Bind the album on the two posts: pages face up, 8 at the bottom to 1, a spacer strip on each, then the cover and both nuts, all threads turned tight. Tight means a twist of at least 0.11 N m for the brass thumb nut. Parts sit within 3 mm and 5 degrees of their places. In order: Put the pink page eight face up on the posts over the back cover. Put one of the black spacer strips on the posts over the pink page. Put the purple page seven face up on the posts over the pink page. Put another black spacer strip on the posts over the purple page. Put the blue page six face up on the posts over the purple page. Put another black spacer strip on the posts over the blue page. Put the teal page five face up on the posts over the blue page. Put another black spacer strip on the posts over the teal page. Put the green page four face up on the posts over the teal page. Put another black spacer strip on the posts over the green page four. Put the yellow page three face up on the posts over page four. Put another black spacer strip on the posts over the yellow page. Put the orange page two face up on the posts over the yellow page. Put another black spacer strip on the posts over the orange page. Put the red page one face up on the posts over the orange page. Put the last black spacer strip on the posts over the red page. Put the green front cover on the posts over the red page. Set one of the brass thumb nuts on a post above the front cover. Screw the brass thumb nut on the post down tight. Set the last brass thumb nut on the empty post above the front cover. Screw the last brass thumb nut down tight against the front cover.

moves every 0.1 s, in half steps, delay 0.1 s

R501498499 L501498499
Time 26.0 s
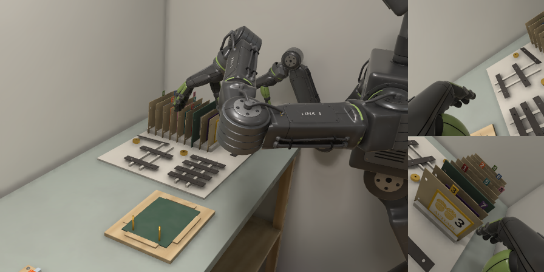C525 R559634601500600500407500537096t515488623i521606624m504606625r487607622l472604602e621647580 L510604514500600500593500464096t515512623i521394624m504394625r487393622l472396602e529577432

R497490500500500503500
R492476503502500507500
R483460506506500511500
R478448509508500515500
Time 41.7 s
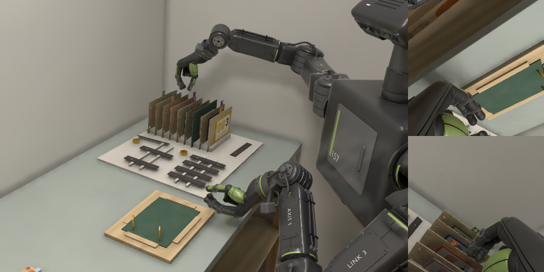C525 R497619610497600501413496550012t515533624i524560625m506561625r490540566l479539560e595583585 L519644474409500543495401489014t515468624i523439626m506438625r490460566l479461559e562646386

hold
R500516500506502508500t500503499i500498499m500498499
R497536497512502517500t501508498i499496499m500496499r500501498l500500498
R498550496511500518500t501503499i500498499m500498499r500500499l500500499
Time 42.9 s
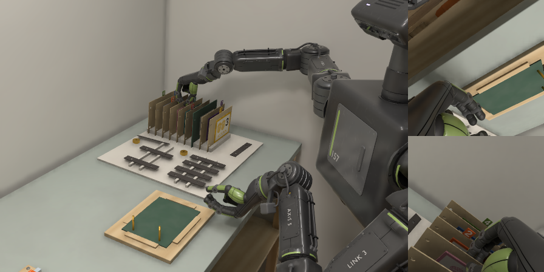C525 R496634610484598509415481549000t516541623i523555625m506554625r490541564l478539558e601582585 L519644474410500543495401489014t515468624i523439626m506438625r490460566l479461559e562647386

Rt501509497i500496499m500495498r500500497l501501497
Rt501510497r500500497
Rt501511496i499495498m499494497l500501498
R501484499t501512496i499494498m499493497r500500497l500500498
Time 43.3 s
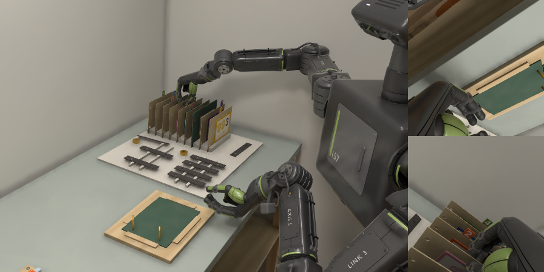C525 R496634610484598509415481549000t516542623i523554625m507554625r490540561l479540555e600582585 L519644474410500543495401489014t515468624i523439626m506438625r490460566l479461559e562647386

R501462499t501513495i499493498l500501498
R492448479t501514494m499492496r500501498l500501498
R474444449e479508502
R456448421i498493497r500501498l500501498e459512503
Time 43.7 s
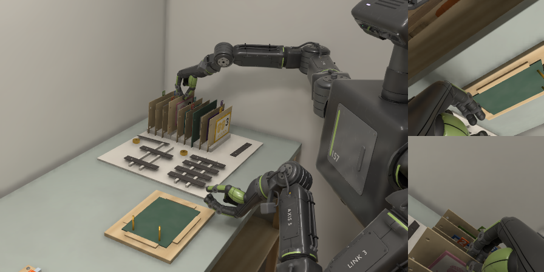C525 R494625605484598509415481549000t516542623i524554625m506553625r490541558l478541552e599583585 L519644474410500543495401489014t515468624i523439626m506438625r490460566l479461559e562647386

R446456406
R441464399
R443466397r499501499
R444464396 L503500503497504506500t500502501i500498500m500498501
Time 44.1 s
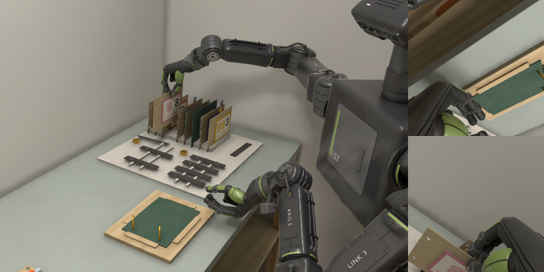C525 R481617584484598509415481549000t515542623i523554625m505553625r490542556l478542551e585584584 L519644474409500542495401489014t515468624i523439626m506438625r490460566l479461559e562646386

R445464394499498499500 L505500513494512519500
R470472406486498498500 L505500524491520530500m500499500
R509482423466500493500 L505500532489528541500
R543492445449500488500 L507500537486532547500
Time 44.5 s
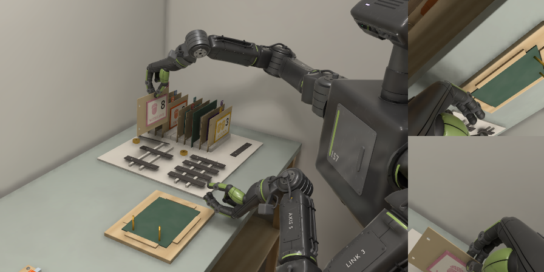C525 R475612564486599497414490551000t515542623i523554625m505553625r490542556l478542551e572585582 L520644480418485555515401495018t515470625i523437626m506437625r490460566l479461559e561645384

R561498458440498488500 L508500538485532549500
R565502465440500488500 L506500538485532549500
R565506465440500488500 L504500537486534547500
R564508464440498488500 L503500538486534547500
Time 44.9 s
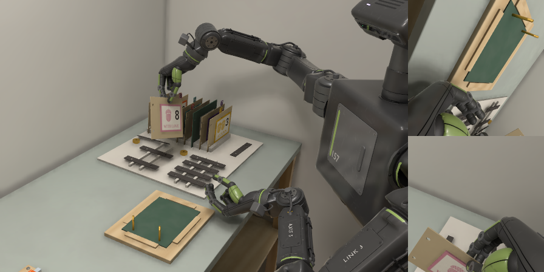C525 R488612554495589455415520548000t515542623i523554625m505553625r490542556l478542551e583584584 L522644489443466575548412497018t515470625i523437626m506437625r490460566l479461559e557641381

R565508462439498487500e562504506 L503498538485534549500
R564508464440500488500e561506505 L503496541485532549500
R562508465443500488500e561506502 L500494544487530546500
R553506470449500490500 L499486548490524534500
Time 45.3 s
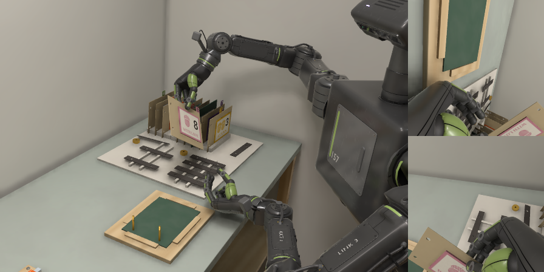C525 R502613545503562422417546533000t515542623i523554625m505553624r490542556l478542551e596585585 L523643499476460589575434490018t515470625i523437626m506437625r490460566l479461559e552636382

R542508476459500491500 L496482551494514519500
R528504485474500495500 L496482540
R514500494 L499490518
L501496501500500500500
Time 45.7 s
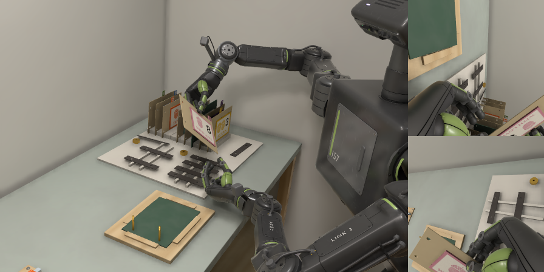C525 R508614541505545411419555522000t515542623i523554625m505553624r490542556l478542551e602585585 L523641508485461591579441487018t515470625i523437626m506437625r490460566l479461559e549634389

R501496496500500500500
hold
R501498499
hold
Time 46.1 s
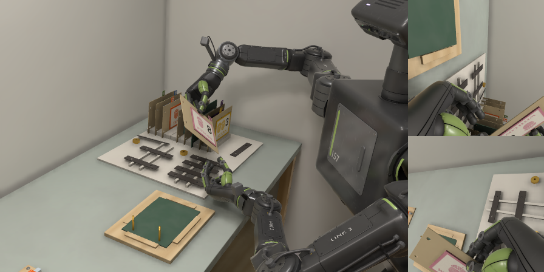C525 R508614541505545411419555522000t515542623i523554625m505553624r490542556l478542551e602585585 L523641508486461591579441487018t515470625i523437626m506437625r490460566l479461559e549634389

R503500500
hold
hold
hold
Ri498492497m500493497r500501500 L503492520503500497500
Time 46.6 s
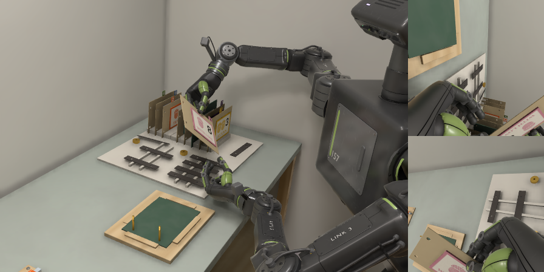C525 R508614541505545411419555522000t515542623i523554625m505553624r490542556l478542551e602585585 L523640508486461591579441487018t515470625i523437626m506437625r490460566l479461559e549634389

L506488544505500494500e511520546
L503482558505498494500e522532559
L499476559e523530560
L496476548501500499500e520520549
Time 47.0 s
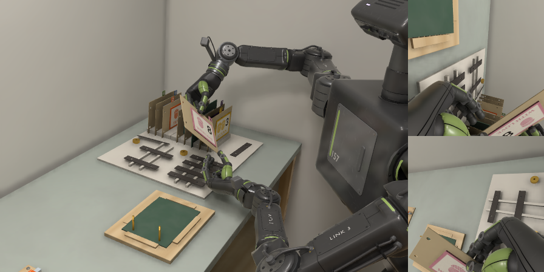C525 R508615541505545411419555522000t515542623i523553625m506553625r490543556l478542551e602585585 L523638517484459590578438486018t515470625i523437626m506437625r490460566l479461559e553639400

L495482531t500493500i500506500m500505500e518516536
R501498496 L496490516e515512522
L500496506t500493499i500506499m500505500e510510512
Lt500493499i500506499m500505500e507506507
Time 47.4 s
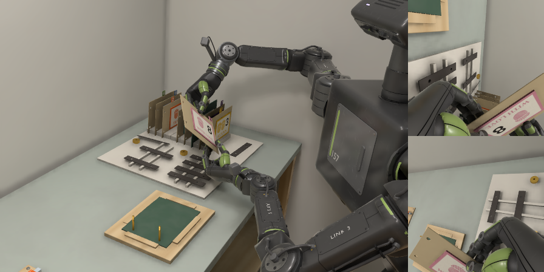C525 R508614541505545411419555522000t515542623i523553625m506553625r490543556l478542551e602585585 L522635524484459590577438485007t515464625i524442626m506441625r490460566l479461559e556642404

L501498499i500505500m500505500
Lt500497500i500503500m500505500
Lt500498499i500501499m500501499
Lt501493497i499502498m500502498r500500499
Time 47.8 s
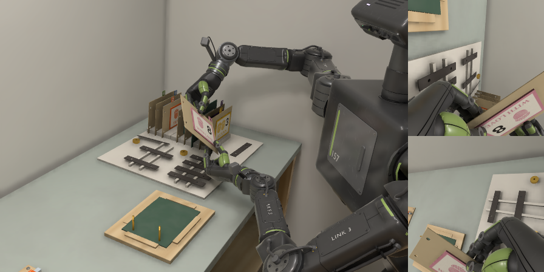C525 R508614541505545411419555522000t515542623i523553625m506553625r490543556l478542551e602585585 L522635524484459590577438486001t515462625i524446626m506446626r490460566l479461559e556642405

Lt502488495i499504498m500504497r500500497l501500497
Lt502486495i498506498m500505497
Lt501488496r500500497
Rt501511496i499494498m500495498 Lt501489497i499506498r500500497l501499498
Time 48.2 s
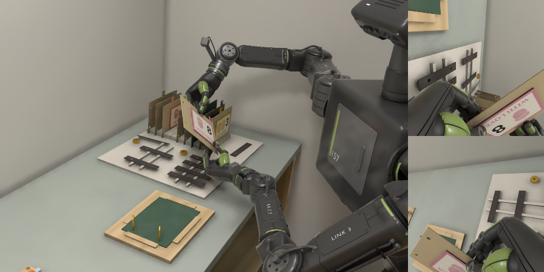C525 R508615541505545411419555522000t515542623i523553625m506553625r490543556l478542551e602585585 L522635524484459590577438486000t515460624i523445625m506445625r490460563l479461557e556642405

R501496499t500504499i500498499m500498499 Lt501491497m499505498l501499498
R501496501t500499500i500501500m500501500 Li499505498m499504498r500500497l500500498
R500496503t500497500i500503500m500503500 Lt501492498i499504499m500504499r500500497l500500498
R502492507t500495500i500505500m500505500 L500498494l500500498
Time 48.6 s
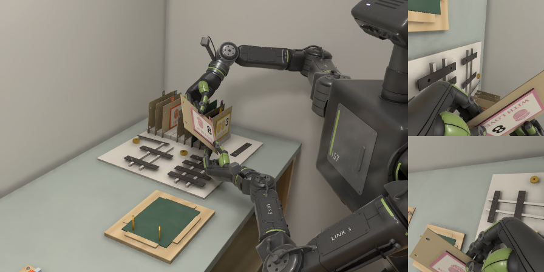C525 R508614541505545411419555522000t515540624i523555625m506554625r490543556l478542551e602585585 L522635524484459590577438486000t515460624i524445625m506445625r490460560l479460554e556642405

R499482527t500488500i500512500m500512500r500499502l500498504 L501504476503494491500t501493498m500503499r500499498l500499498
R493476546503496503500t500493500i500506500m500506500r500497504l500499503 L500510456504488481500
R479488543510480512500t500485500i500515500m500515500r500498506l501498506 L497508448507480469500t500493497l500499499
R463506531518466522500t500479500i500521500m500521500r500499503l501500503 L490502447510472457500r499499499l500499499
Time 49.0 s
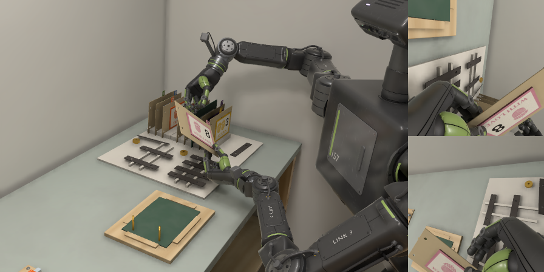C525 R507611549507546412418553521018t515530624i523564625m506563625r490541559l478540554e599585585 L521636518474459588572431489000t515460625i524445626m506445625r490459558l479459552e558644400

R454520517522458526500r500500502l500500503 L487498447513468451500
R452524510524456527500t500488500m500511500r500500502l500500502 L486498448511468450500
R454526506522456529500 L486496448511468450500e495496506
R455526504524456530500r500500502 L486496448513468451500e469472504
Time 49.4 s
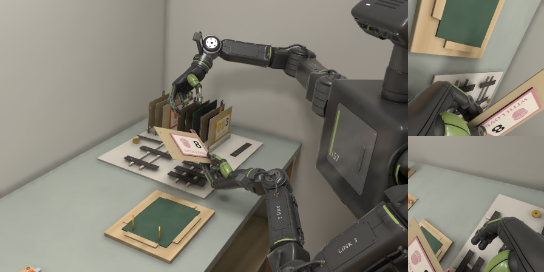C525 R497616554522562425406534500059t515510624i523584625m506584625r490540563l478540558e583586584 L517637506441468575544410496000t515460624i524445626m506445625r490459557l478459551e561646400

R456526503524456530500r500500502l501500501 L483494448513468451500e456458503
R456526503524456530500r500500502 L483494448512468449500e455454502
R458526504524456530500 L481504444511470453500e462458491
R459526506524456530500r500500501l500499501 L480516443509474462500e470464477
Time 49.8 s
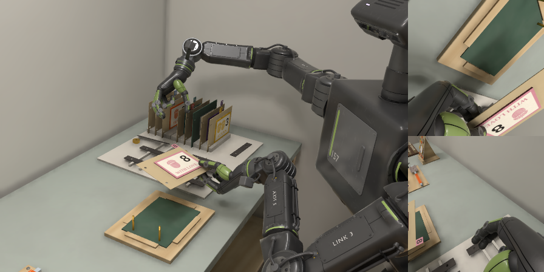C525 R488623555528579446405515472060t515509624i523584625m506584625r490540565l479540559e570586581 L512638495418490556509401494000t515460624i524445626m506445625r490459557l478459551e552637398

R461526504524456530500 L480528451505484477500e479474467
R461526504524456530500 L485532464t500493498m500502499r500499500l500500501e493490466
R461526504524456530500 L492522479
R461526504524456530500
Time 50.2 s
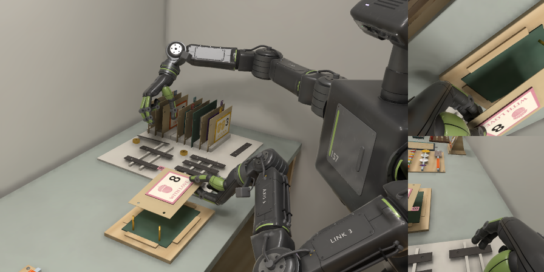C525 R478630558523593470418502443060t515509624i523584625m506584625r490540566l479539560e558587576 L508645485412501547495400492000t515460624i524445626m506445625r490458557l478459552e550635391

R462526506524456530500
R462530506524456530500
R466540504524458527500 L501498499
R470552502519464523500
